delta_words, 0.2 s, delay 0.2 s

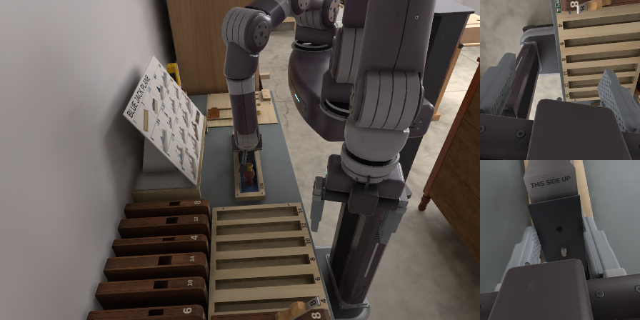R -6 634 874, -1 71 70, 100 -1 3, 49. L 155 393 320, 0 100 1, -97 -1 25, 94. Base. Camera 716, -3 62 79, 100 5 0

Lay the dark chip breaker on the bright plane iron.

R down 7 away 7 tipaway 0 close 10 L right 0 tipaway 0 B500500500
